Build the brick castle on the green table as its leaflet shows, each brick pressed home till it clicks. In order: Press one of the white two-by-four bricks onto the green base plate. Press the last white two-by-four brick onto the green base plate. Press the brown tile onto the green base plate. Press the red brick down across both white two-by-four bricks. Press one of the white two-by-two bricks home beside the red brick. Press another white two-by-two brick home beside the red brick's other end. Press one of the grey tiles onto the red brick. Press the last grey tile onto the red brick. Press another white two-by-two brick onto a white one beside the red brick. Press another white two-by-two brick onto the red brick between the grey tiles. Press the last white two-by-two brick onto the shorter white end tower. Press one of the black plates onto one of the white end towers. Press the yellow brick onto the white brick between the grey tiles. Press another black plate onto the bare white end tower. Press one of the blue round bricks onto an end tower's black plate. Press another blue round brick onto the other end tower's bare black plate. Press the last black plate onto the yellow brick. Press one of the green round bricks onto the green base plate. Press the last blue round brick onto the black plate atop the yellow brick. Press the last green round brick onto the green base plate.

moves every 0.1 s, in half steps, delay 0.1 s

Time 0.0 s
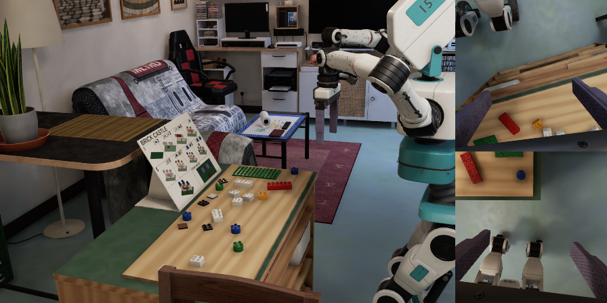C519 R597624732500600500549500587128e659570772 L577631645500600500451500413128e603566574

hold
B500500503
B500500511
B500500522
L500500498 B500500533
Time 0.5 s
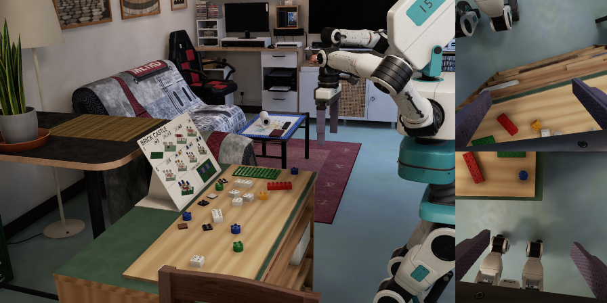C519 R595624730500600500547500588128e657570772 L578631642500600500453500412128e604566573

R500500498 B500500543
B500500552
R498500498 L500500498 B500500560
B500500566
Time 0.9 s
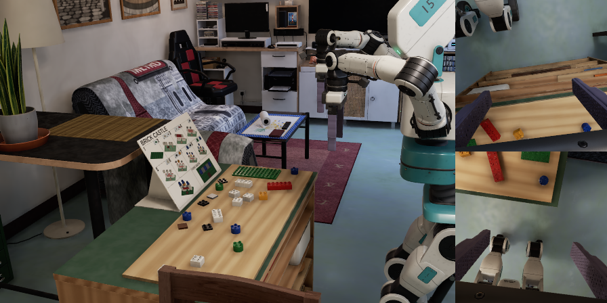C519 R587624717500600500534500594128e644570767 L582631627500600500466500406128e617566563

R500500498 B500500571
B500500575
B500500577
B500500577
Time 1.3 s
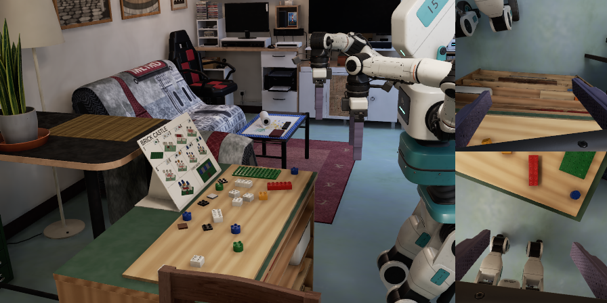C519 R578624693500600500512500599128e623570756 L593631605500600500488500401128e641566551

L502500500 B500500576
B500500573
L500500500 B500500568
B500500562
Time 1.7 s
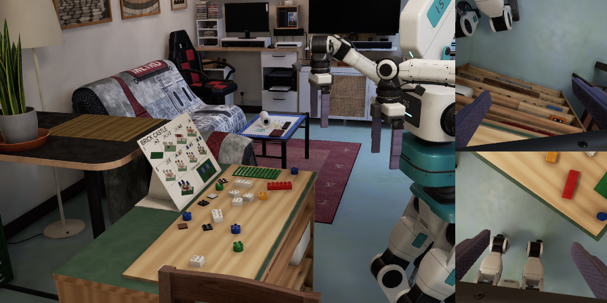C519 R575624668500600500489500599128e604570739 L610631586500600500511500401128e669566544

B500500555
B500500547
B500500538
R500500502 B500500528
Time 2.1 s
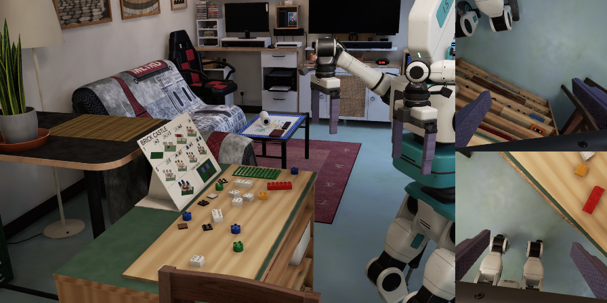C519 R576624650500600500473500596128e593570724 L624631574500600500527500404128e690566543

L498500502 B500500517
R498500502 B501500506
R498500502 B508500500
B520500499
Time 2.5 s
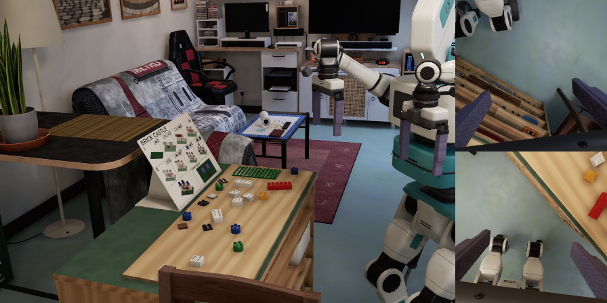C519 R576624646500600500469500595128e589570719 L627631572500600500531500405128e697566543

B533500500
B545500500
B554500500
B559500501
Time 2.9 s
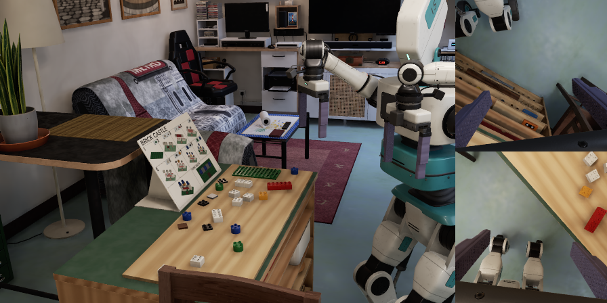C519 R561624641500600500469500595128e577570715 L612631567500600500531500405128e684566539

B561500501
B561500500
B557500500
B550500500
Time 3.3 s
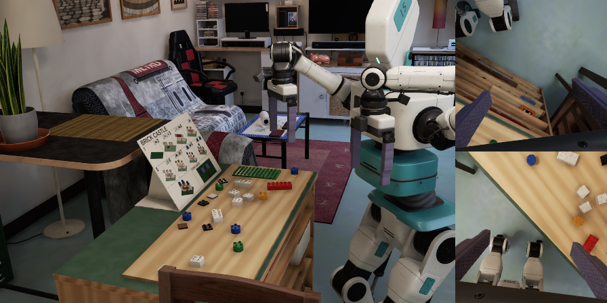C519 R535624632500600500469500595128e551570706 L586631559500600500531500405128e659566531

B541500500
B530500500
B517500500
B505500499
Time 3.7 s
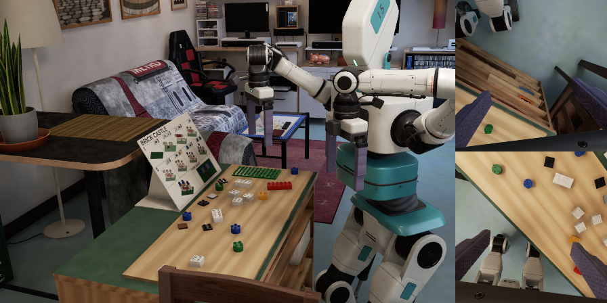C519 R519625627500600500469500595128e533570700 L570631553500600500531500405128e641566525

B499500494
B499500486
B500500477
L496500500 B501500469
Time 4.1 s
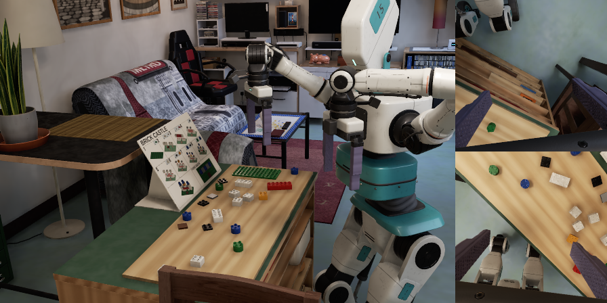C519 R519624630500600500472500596128e533570702 L568631555500600500528500404128e637566524

R500500502 L498500502 B501500461
B500500454
R500500502 B500500448
B500500442
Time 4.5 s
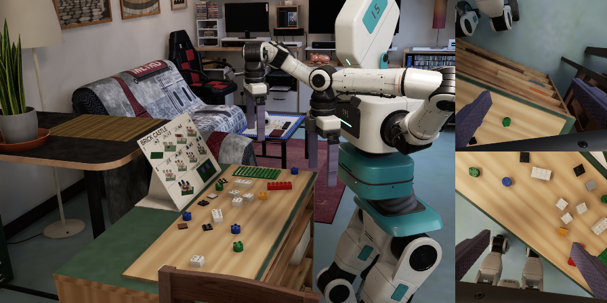C519 R518624645500600500484500599128e540570713 L556631564500600500516500401128e623566524

B500500436
L498500500 B500500431
R500500502 B500500427
L500500502 B500500423
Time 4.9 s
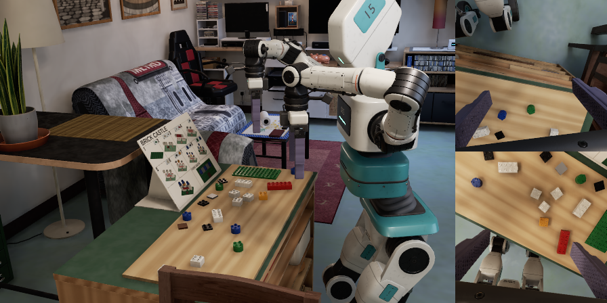C519 R519624667500600500504500600128e555570729 L540631580500600500496500400128e599566528

B500500421
B500500420
B500500419
B500500419
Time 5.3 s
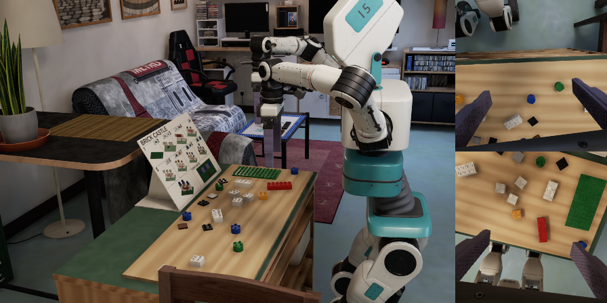C519 R527624693500600500529500596128e576570744 L527631603500600500472500404128e571565538

B500500421
B500500423
B500500425
B500500429
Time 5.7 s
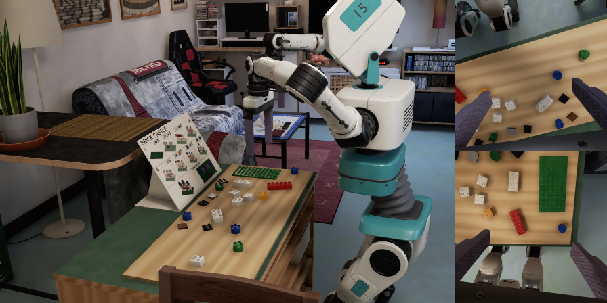C519 R541624716500600500551500586128e601570754 L519631629500600500449500414128e546565556

B500500433
B500500439
B500500445
B500500451
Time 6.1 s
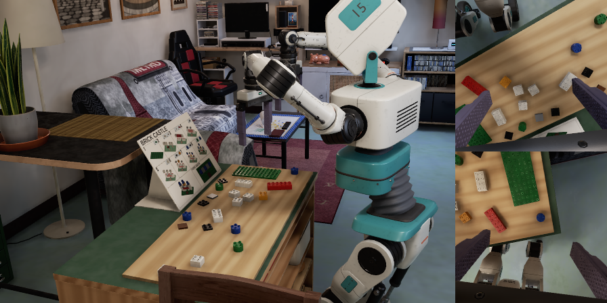C519 R557624732500600500567500574128e624570757 L518631651500600500433500426128e529565574

L500500498 B500500458
B500500466
R498500498 B500500473
B500500481
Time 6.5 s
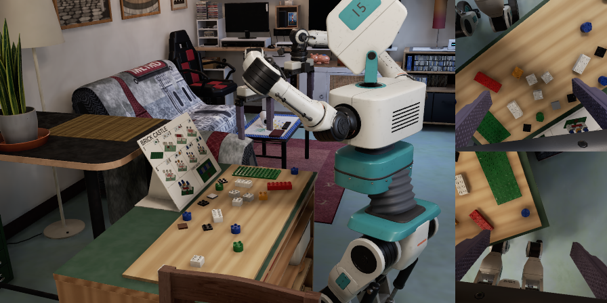C519 R567624740500600500576500565128e639570756 L519631664500600500424500434128e520566588

B500500490
L498500498
hold
hold
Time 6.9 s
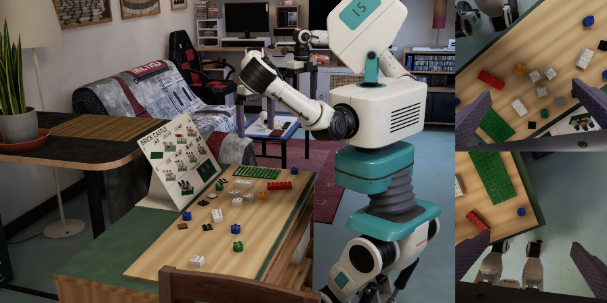C519 R570624741500600500577500563128e642570755 L519631667500600500423500436128e518566592

hold
R500500500
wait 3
L496500498500498500500
L492500496502494500500
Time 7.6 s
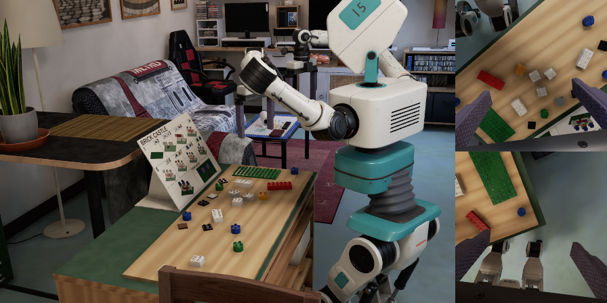C519 R570624741500600500577500563128e642570755 L519631667500600500423500436128e518566592

L486498492504490498500
L478498489506486498500e501514474
L472500485508482496500e503518468
L470502483510480496500e503524464
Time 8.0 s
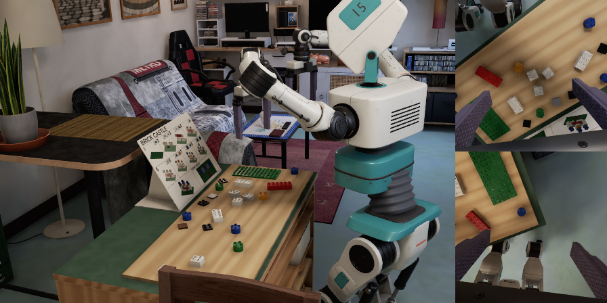C519 R570624741500600500577500563128e642570755 L516631665501600503428503431128e517568588

L467504481510476494500e501532462
L465508477510474492500e499538460
L463514477512474490500e499544458
L467520479514472488500e499552460
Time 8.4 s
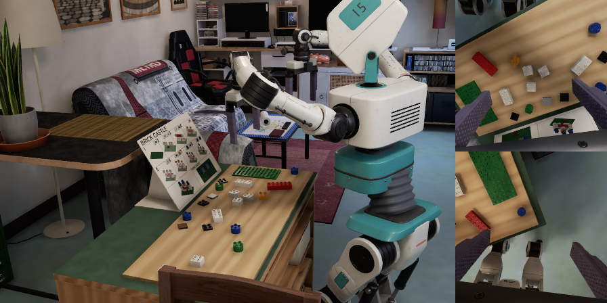C519 R570624741500600500577500563128e642570755 L509632661505599512441512420128e517575580

L470526483512472486500e495560464
L474532489512474484500e491564472
L478538497512476482500e489570478
L486544504511478478500e486574488
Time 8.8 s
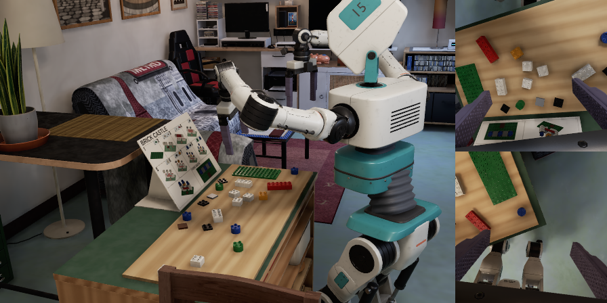C519 R570624741500600500577500563128e642570755 L502638657513596524461527412128e516589571

L492550514509482478500e482576498
L501552528507486478500e476576511
L511554540505492478500
Re502500500 L519552550503496478500e469574539
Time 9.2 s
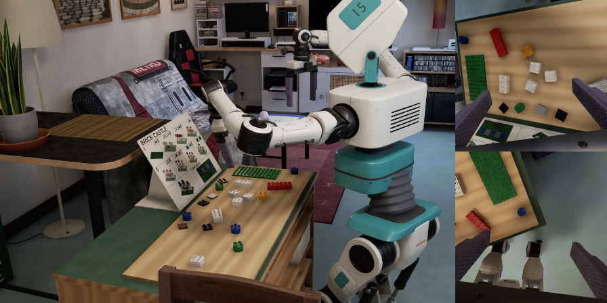C519 R570624741500600500577500563128e642570755 L500648661525591534480539410128e512606571

L526550559500498482500e467568551
L532544569498504486500e468554559
L536542571496508488500e468540569
L536536571494508494500e470528573
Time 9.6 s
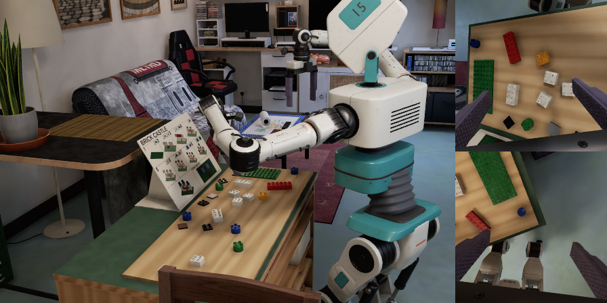C519 R570624741500600500577500563128e642570755 L506659673538586535487542410128e505621582

L534534569492510500500e472516579
L530532565492512504500e476506579
L522530559490512510500e480494577
L515528554488512514500e484486572
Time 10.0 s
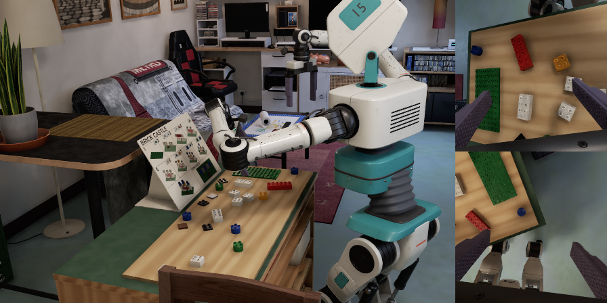C519 R570624741500600500577500563128e642570755 L513667689542587526480537409128e499625600

L509524550488512518500e488480570
L503522544489510520500e492474564
L497518538491510522500e496468558
L489512532491508524500e497460554
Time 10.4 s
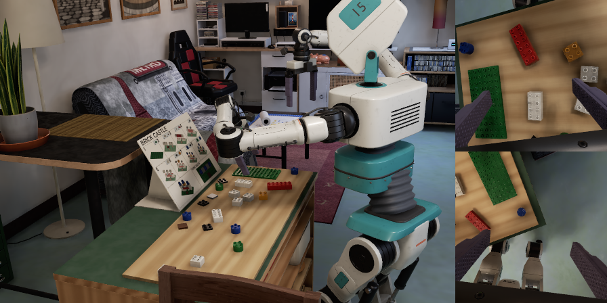C519 R570624741500600500577500563128e642570755 L515673700532594514468524409128e496621616

L485508526491506524500e499460548
L483506522493506522500e501468544
L480502519493506522500e505470536
L480498515495504520500e505470530
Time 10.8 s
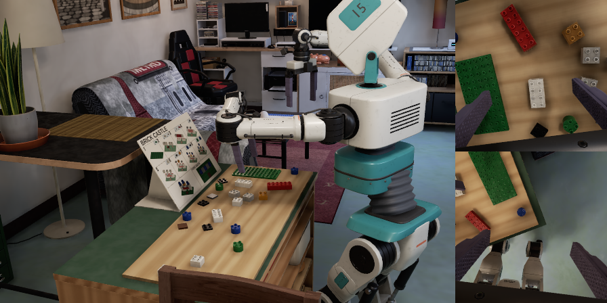C519 R570624741500600500577500563128e642570755 L512675706516599505459511409128e496613628

L482498512494502516500e505476524
L484498510496502514500e504480518
L488498506498502510500e504482512
L492498504498502506500
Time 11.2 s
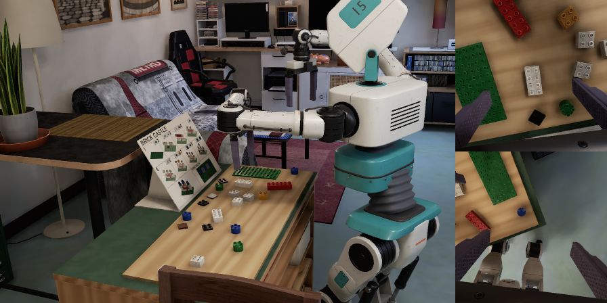C519 R570625741500600500577500563128e642569756 L508675709503600501456502410128e497607634

hold
hold
hold
R506508502500502500460 L500514500500500500460
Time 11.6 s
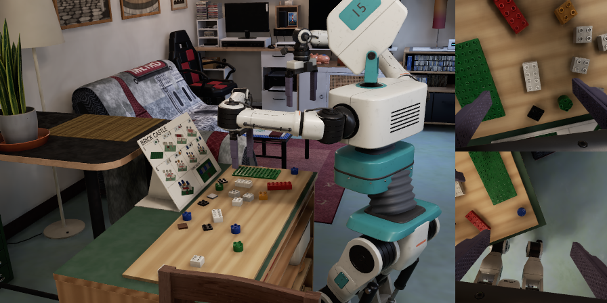C519 R570624741500600500577500563128e642570755 L507674709500600500455500411128e497606635

R518516504500504500460 L500528500502500500460
R544524511500510500460 L500538500502500500460
R572530516500516500460 L500542500
R595534524500522500460 L502542500500498500460
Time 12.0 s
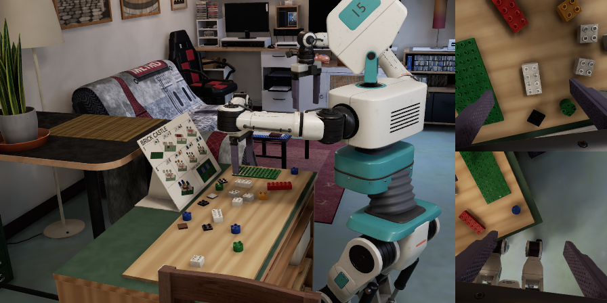C519 R577629742500600500581500559094e647571758 L507681709500600501455501411109e497608635

R609536525500526500460e609518525 L500540500500498500460
R615540527498526498478e616524517 L500532500500500500460
R615544525498526498500 L500520500500500502479
R617546527500526498500 L500510500
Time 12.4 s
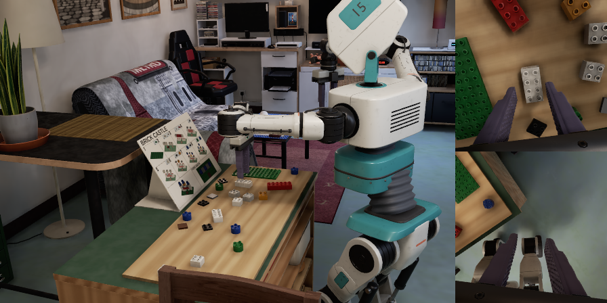C519 R600637748499600500590501543044e671576763 L507689709500600500456500410044e497612635

R617544527500526498500 L500502500500500500500
R617542527500526498500
R617542527500528498500
R617540527500528498500
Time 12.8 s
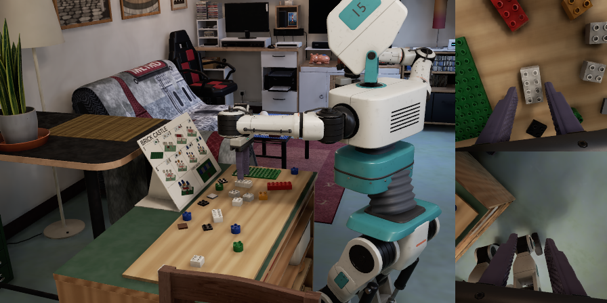C519 R626647754499600500597501524044e697589762 L507689709500600500456500410044e497612635

R615536527500526496500
R601530523500522496500
R583524520500520498500
R554516515500512498500
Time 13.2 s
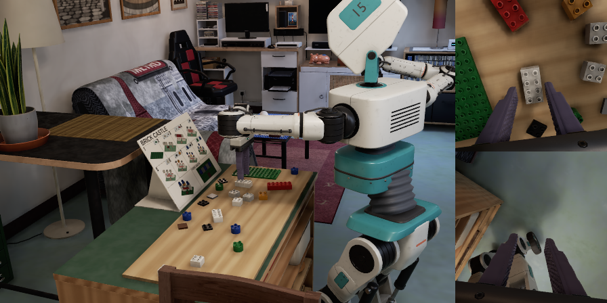C519 R649655759499600500600501505044e719607752 L507689709500600500456500410044e497612635

R528510509500506496500
R512504504
R504502502
hold
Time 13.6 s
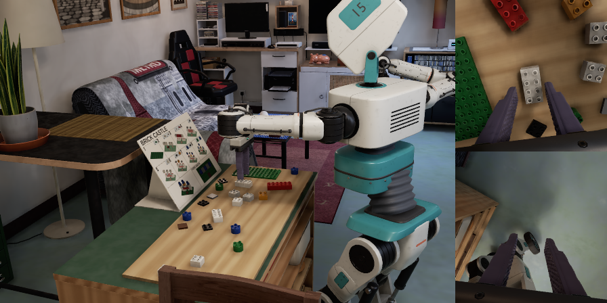C519 R655657760500600500600500501044e725613746 L507689709500600500456500410044e497612635

hold
L500514498
L502526496
L502532496
L500532498
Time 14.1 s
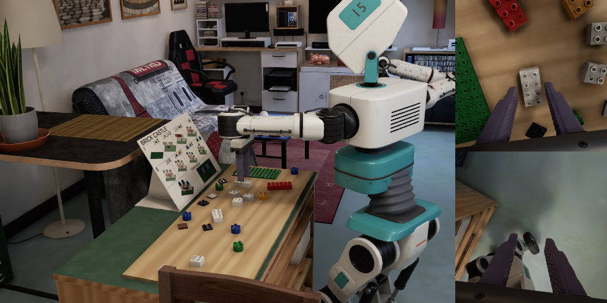C519 R655657760500600500600500501044e725613747 L507692709500600500456500410044e497614635

L498522500
L500512500
hold
hold
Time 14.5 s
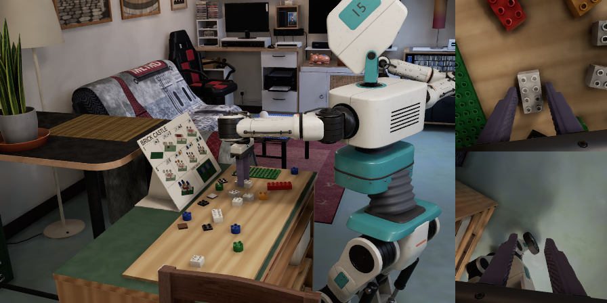C519 R655657760500600500600500501044e724613747 L507697709500600500456500410044e497616635

hold
L500500500500500500460
L500500500500500500460
L500500500500500500460
L500500500500500500466
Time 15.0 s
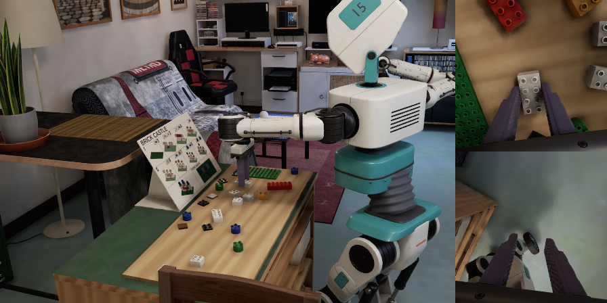C519 R655657760500600500600500501044e724613747 L507697709500600500456500410031e497616635

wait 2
L500494500
L500486500
L500478500
L500474502
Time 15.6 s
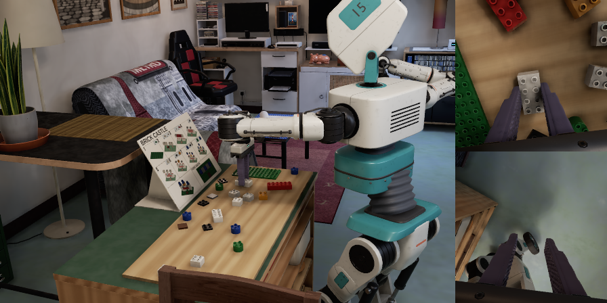C519 R655657760500600500600500501044e724613747 L507696709500600500456500410031e497615635

L500474510500498500500
L503476526
L505482548500496500500
L508490570500494500500
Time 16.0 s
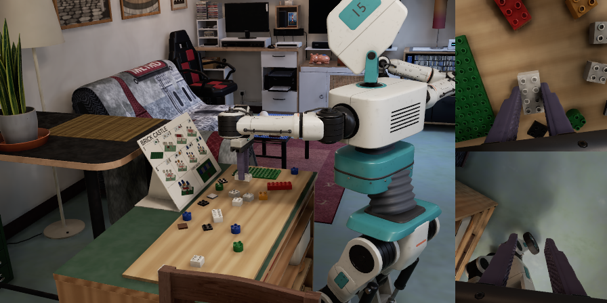C519 R655657760500600500600500501044e724613747 L508690711500600501457500410031e498613637

L510496588500494500500
L513498598500494502500
L513500600502492502500
L511504596502492502500
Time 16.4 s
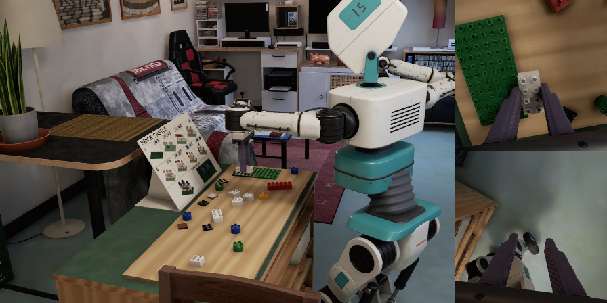C519 R655657760501600500600499501044e724613747 L510689729500600499461499408031e505614655

L508508578
L505510556502496502500
L503512534
L500512516
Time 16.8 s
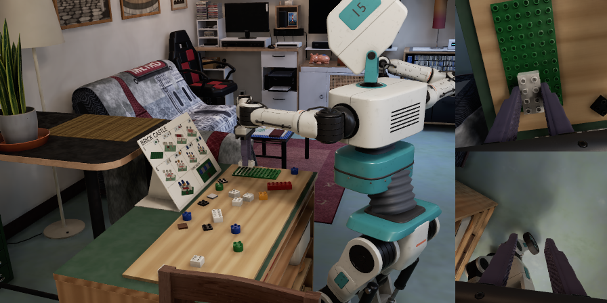C519 R655657760501600500600499501044e724612747 L512690746500600499465499406031e517616672

L498508506
hold
hold
hold
hold
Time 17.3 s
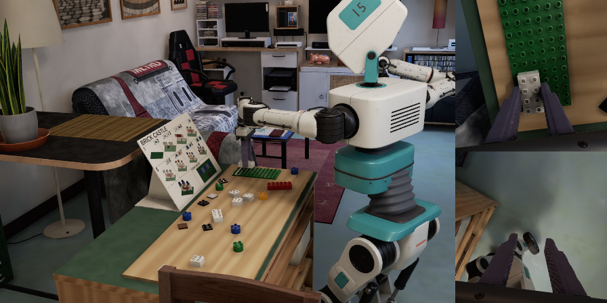C519 R655657760500600500600500501044e724613747 L512692749500600500466500406031e519617674

hold
L502508496
L502514494
L502512496
L500508498
L500508500
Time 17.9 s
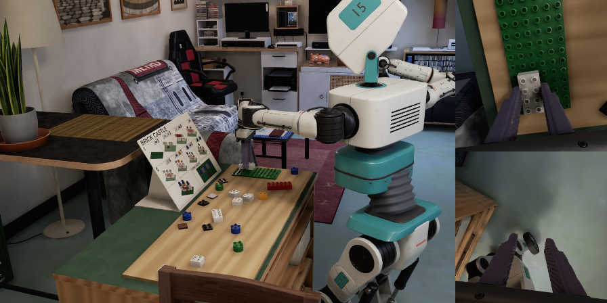C519 R655657760500600500600500501044e724613747 L512694748500600500466500406031e518618673

L500510500
L500512500
L500520500
L500524500
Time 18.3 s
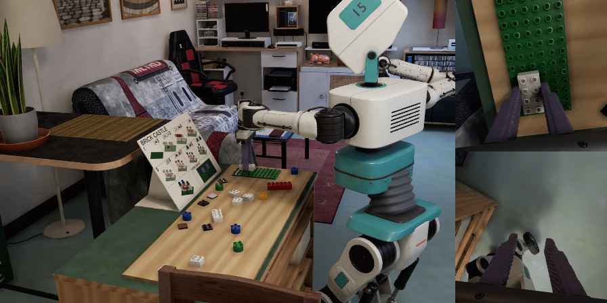C519 R655657760500600500600500501044e724612747 L512695748500600500466500406031e518618673

L500528500
R498500502500500500500
hold
L500514500
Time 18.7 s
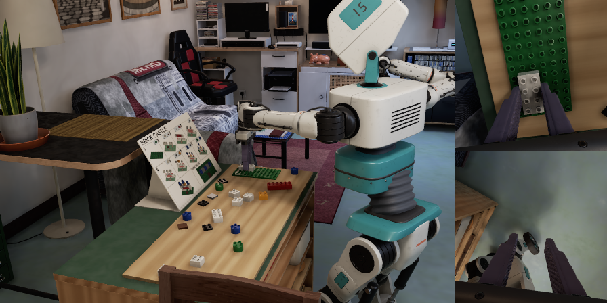C519 R655657760500600500600500501044e725613747 L512696748500600500466500406031e519619674

L500504500
L500502500
hold
hold
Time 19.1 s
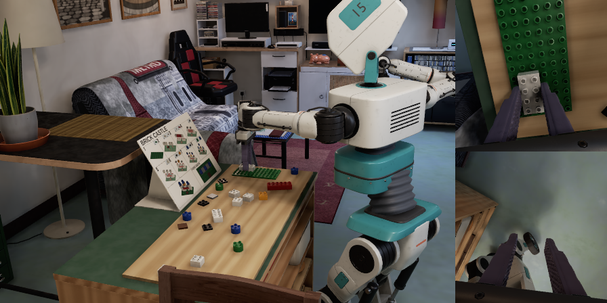C519 R655657760500600500600500501044e725613747 L512696748500600500466500406031e518619673

L500502500500498500514
hold
hold
hold
hold
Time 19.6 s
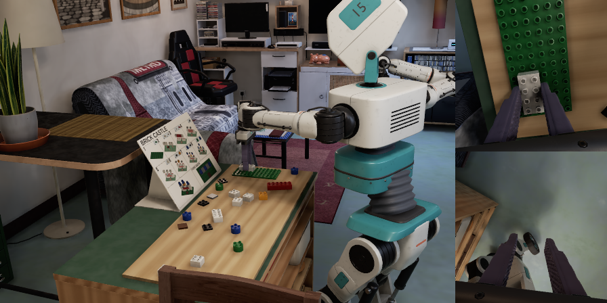C519 R655657760500600500600500501044e725613747 L512696748500600500466500406031e518619673

L500500500500500500500
L500496500
L500488500
L500482500
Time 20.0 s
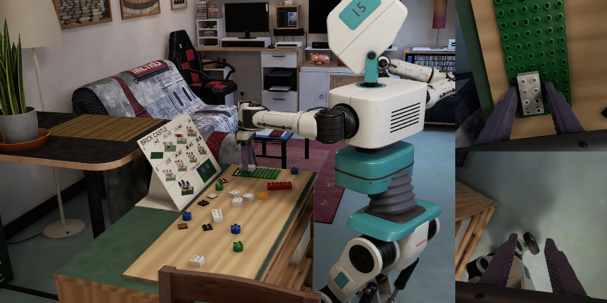C519 R655657760500600500600500501044e725613747 L512696748500600500466500406045e518619673

L500478498
L496478484500492500500
L489480462500480500500
L480484434500464498500e446478435
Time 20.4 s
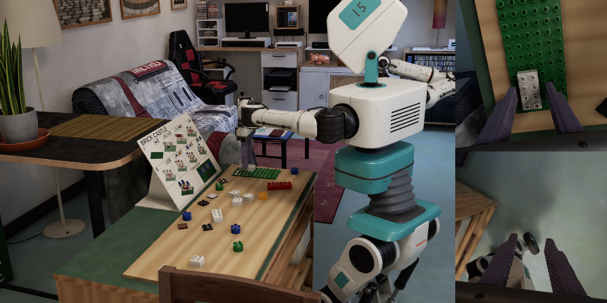C519 R655657760500600500600500501044e725613747 L512691746499600500469500405045e516616671

L474488409500450498500e436480412
L469490393500442500500
L467492385498438498500
L467496381498436498500
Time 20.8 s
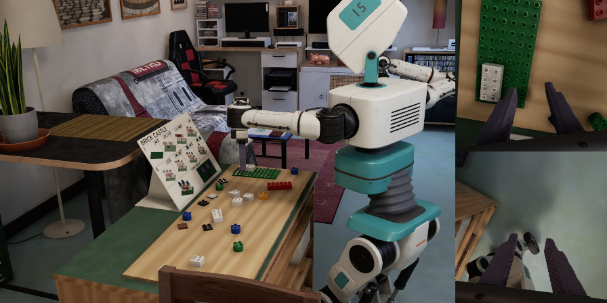C519 R655657760500600500600500501044e725613747 L506688728499600501503501400045e503612653

L467500381498434498500
L467502381498434498500
L465502381498436498500
L465504381498436500500
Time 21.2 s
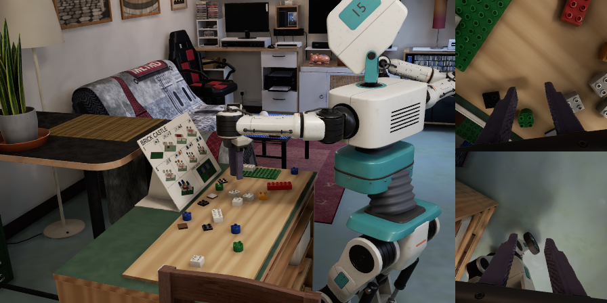C519 R655657760500600500600500501044e725613746 L499688702500600501550501414045e496611627

L467506383498436500500
L467506383498436498500
L467506383498436498500
L467506383498436500500
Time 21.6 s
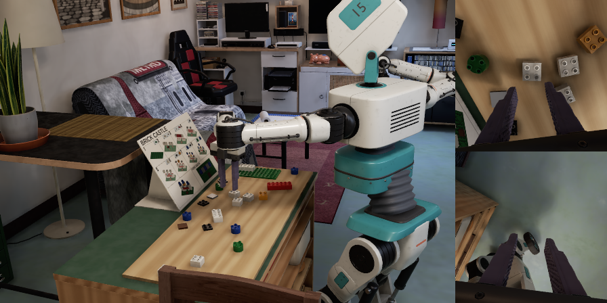C519 R655657760500600500600500501044e725613746 L492689676500600501585501448045e497612601

L467506383498436500500
L469506391500442500500
L474504407500450500500
L480504430498462500500
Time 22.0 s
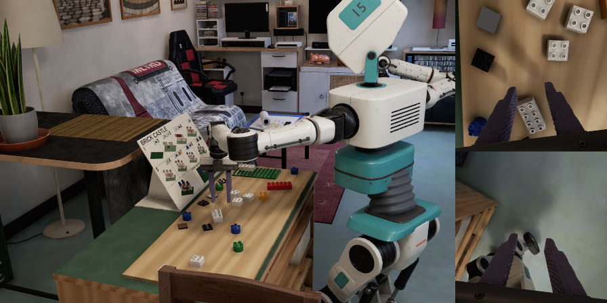C519 R655657760500600500600500501044e725613747 L485690651500600501600500493045e507614579

L489504460498478500500
L494502482498490500500
hold
hold
